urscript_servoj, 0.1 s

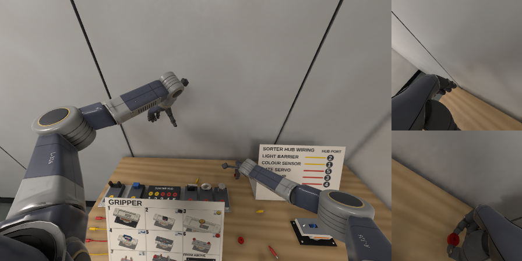R joints 15 66 -104 46 46 -37 58, 664 -103 41, 0 0 -100, 100 3 0, 9, tips 15 30 124, 15 65 125, 6 44 66, -9 40 59, -21 39 53. L joints 33 99 -84 67 60 -98 102, 637 285 383, 13 -8 -99, -36 -93 3, 96, tips 15 12 123, 21 -106 124, 4 -106 125, -13 -107 122, -28 -104 102. Torso joints 701. Base. Camera 121 20 756, 77 18 -61, 22 -98 0
servoj([0.2537, 1.1469, -1.8237, 0.7989, 0.8038, -0.6388, 1.0201]) # right
rq_move(231) # right
set_thumb([0.015, 0.030, 0.124]) # right
set_index([0.015, 0.065, 0.125]) # right
set_middle([0.006, 0.044, 0.066]) # right
set_ring([-0.009, 0.040, 0.059]) # right
set_little([-0.021, 0.039, 0.053]) # right
servoj([0.5776, 1.7315, -1.4714, 1.1750, 1.0400, -1.7111, 1.7725]) # left
rq_move(0) # left
set_thumb([0.015, 0.012, 0.123]) # left
set_index([0.021, -0.106, 0.124]) # left
set_middle([0.004, -0.106, 0.125]) # left
set_ring([-0.013, -0.107, 0.122]) # left
set_little([-0.028, -0.104, 0.102]) # left
set_torso([0.701])
set_base([0.000, 0.000, 0.0000])

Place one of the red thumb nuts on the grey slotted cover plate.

servoj([0.3499, 1.2335, -1.8501, 1.0221, 0.7870, -0.7516, 1.0963]) # right
rq_move(255) # right
set_thumb([0.016, 0.039, 0.122]) # right
set_index([0.016, 0.057, 0.123]) # right
set_middle([0.006, 0.043, 0.065]) # right
set_ring([-0.009, 0.040, 0.057]) # right
set_little([-0.021, 0.040, 0.053]) # right
servoj([0.5783, 1.7320, -1.4709, 1.1764, 1.0403, -1.7120, 1.7729]) # left
set_base([0.000, 0.000, -0.0004])
